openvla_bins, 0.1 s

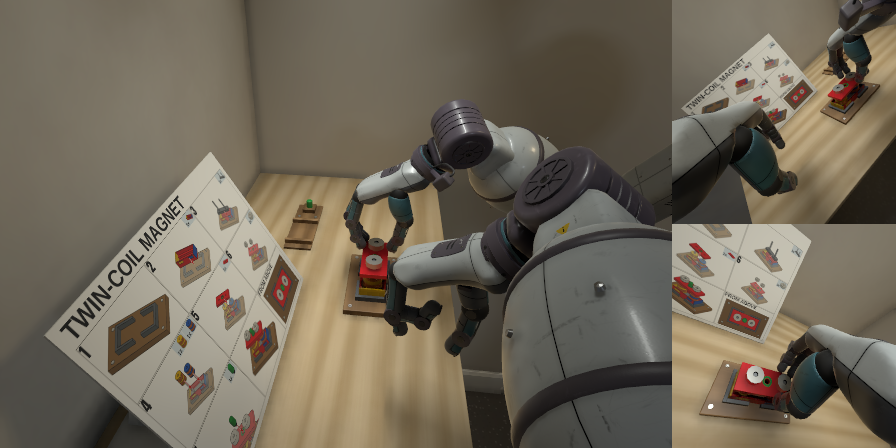R 78 31 845, -1 84 54, -92 -22 32, 37, tips 20 30 153, 34 86 154, 9 88 154. L 114 136 564, -1 84 54, 90 24 -36, 29, tips 22 -24 154, 22 -92 155, 9 -54 92. Base. Camera 570, 0 -84 -54

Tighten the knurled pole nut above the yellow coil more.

128 128 128 128 115 121 75 128 128 128 128 128 128 128 128 128 128 128 128 128 128 128 63 128 128 128 128 128 128 128 128 128 128 128 128
